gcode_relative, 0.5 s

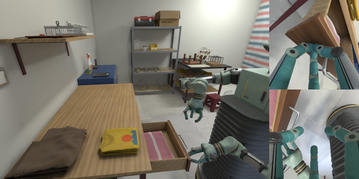R 428 -77 830, 14 9 -99, -99 0 -14, 52, tips 0 -34 147, 30 17 147, -30 17 147. L 534 125 715, 90 -16 -41, 40 -7 91, 0, tips 0 4 144, 4 -5 146, -6 -5 147. Base. Camera 894 644 1379, -9 -92 -39, -99 10 -1

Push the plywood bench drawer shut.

T2 G91 G1 X46.1 Y-0.5 Z-0.2 A0.0 B0.0 C0.0 S34.4
